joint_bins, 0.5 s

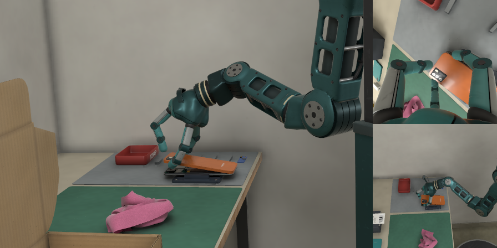R joints -12 4 103 50 -55 129, 495 207 56, 30 40 -87, -51 -70 -50, 57, tips 0 -14 143, 42 24 152, -42 24 152. Torso joints 734. Base. Camera -823 703 395, 91 -38 -19, -39 -92 -6

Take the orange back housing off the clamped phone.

127 130 137 121 121 139 74 128 128 128 128 128 128 128 128 128 128 128 128 128
